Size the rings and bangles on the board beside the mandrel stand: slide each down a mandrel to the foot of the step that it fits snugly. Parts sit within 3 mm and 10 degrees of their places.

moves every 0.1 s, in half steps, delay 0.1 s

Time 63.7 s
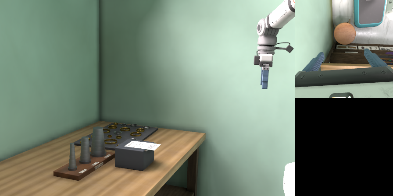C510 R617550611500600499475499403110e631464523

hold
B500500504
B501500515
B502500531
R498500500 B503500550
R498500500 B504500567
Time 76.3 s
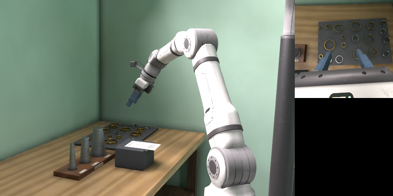C510 R480576642450585517532500595068e542507547

R486508509503528505500
R488506506503518503500
R495502505502510500500
hold
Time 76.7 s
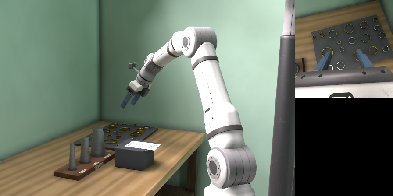C510 R477578644452583529551500586068e540505544

R500500500500500500500
hold
R499502498500498500500
R493510494500494500500
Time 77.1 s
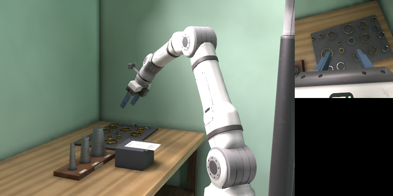C510 R477578644452583530552500585068e540505544

R486520489500486500500
R480530481500478500500
R476536478500470500500
R475536476500466500500
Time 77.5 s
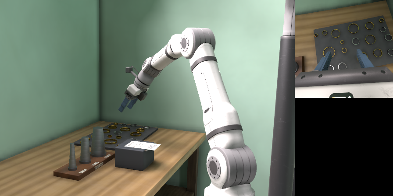C510 R473583641449583524542500591068e539506545

R474536478498464500500
R476534478498462500500
R478532479500462500500
R478532479500464500500
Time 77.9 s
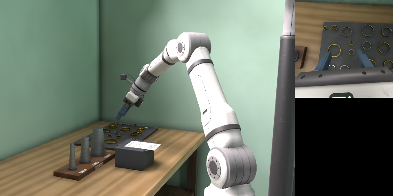C510 R468591636445583509516500599068e537510550

R478532479500464500500
R476536478500464500500
R477536476498464501500
R475536476498464500500
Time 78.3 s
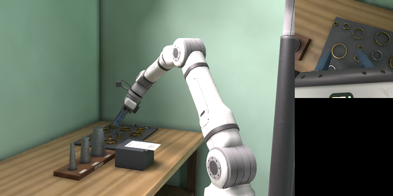C510 R464598631444583495490500600068e534515555

R476538478500466500500
R480532481500474500500
R485524484500484500500
R492512492500492500500
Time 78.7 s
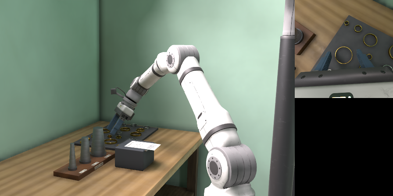C510 R460604627447583483470501595068e529520560

R497504495
hold
hold
R500518500
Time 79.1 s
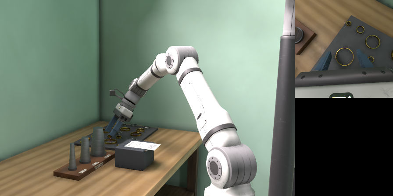C510 R458606626447583481467500594068e528521560

R500536500
R500544500
R500536500
R500520500
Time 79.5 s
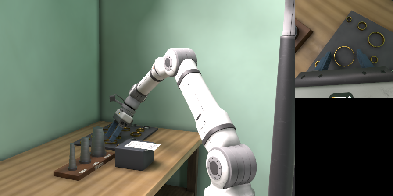C510 R458613626447583481467501594068e528523562

R500508500
hold
R500498500500500500492
R500498500
hold
